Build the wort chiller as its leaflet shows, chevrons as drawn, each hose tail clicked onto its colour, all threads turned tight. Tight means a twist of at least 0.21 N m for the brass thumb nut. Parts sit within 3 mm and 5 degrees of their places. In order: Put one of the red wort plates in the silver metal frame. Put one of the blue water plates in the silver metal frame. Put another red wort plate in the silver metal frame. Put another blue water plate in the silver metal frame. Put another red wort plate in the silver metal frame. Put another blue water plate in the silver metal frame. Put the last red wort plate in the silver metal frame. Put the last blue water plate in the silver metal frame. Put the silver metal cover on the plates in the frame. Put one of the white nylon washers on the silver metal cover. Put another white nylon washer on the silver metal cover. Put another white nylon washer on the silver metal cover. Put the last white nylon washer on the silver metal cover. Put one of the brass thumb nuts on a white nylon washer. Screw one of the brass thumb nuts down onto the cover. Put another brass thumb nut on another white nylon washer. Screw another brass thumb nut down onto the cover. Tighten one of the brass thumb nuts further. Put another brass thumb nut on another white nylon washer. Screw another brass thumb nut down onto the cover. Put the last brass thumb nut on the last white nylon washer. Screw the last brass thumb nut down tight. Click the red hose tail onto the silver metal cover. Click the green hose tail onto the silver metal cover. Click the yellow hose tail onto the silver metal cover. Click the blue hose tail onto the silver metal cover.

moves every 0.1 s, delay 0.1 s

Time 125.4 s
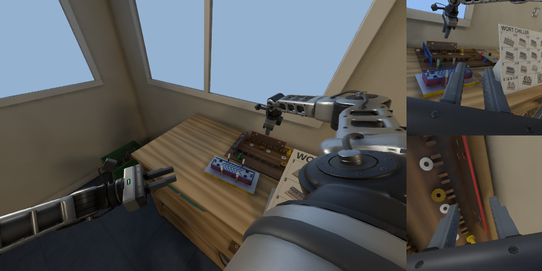C536 R595609408524591533554459573042e592538322 L480584317592500540540500408025e401547240

R502506501500499500485
R505513503
R510522504
R514528505
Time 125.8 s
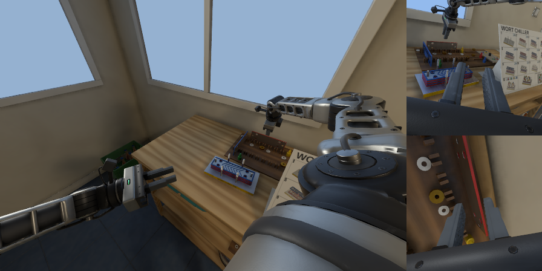C536 R596613409524591533554459574027e592539323 L480584317592500540540500408025e401547240

R513527505
R509523506
R506518506
R504515505
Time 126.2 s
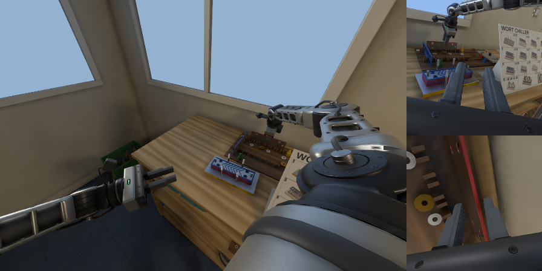C536 R601624412524591533554459574027e586546326 L480584317592500540540500408025e401547240

R503510503
R501506502
R501502501
hold
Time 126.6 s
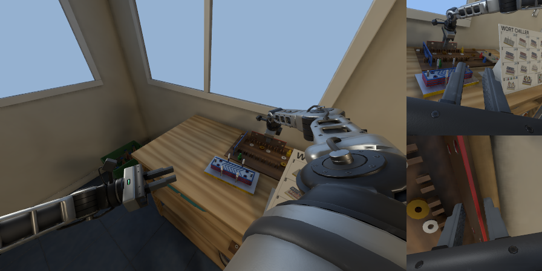C536 R602627413524591533554459574027e582550328 L480584317592500540540500408025e401547240

hold
hold
R500500500500500500473 L500499500
R500499501
R500493500
